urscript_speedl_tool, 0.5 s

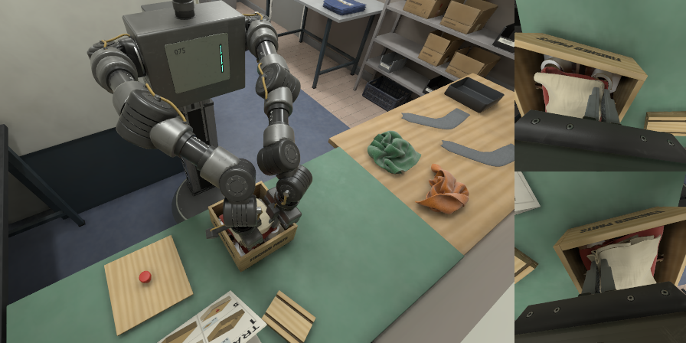R -5 704 329, 7 99 15, -55 -9 83, 5. L 78 705 380, -16 99 0, 54 9 -84, 6. Base. Camera 1639, 3 77 64, 100 -4 0

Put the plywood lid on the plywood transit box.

speedl(in_tool([0.001, 0.000, 0.000, 0.00, 0.00, 0.00]), a=5) # right
rq_move(200) # right
speedl(in_tool([0.000, 0.000, 0.000, 0.00, 0.00, 0.00]), a=5) # left
rq_move(199) # left
set_base([0.000, 0.000, 0.000])
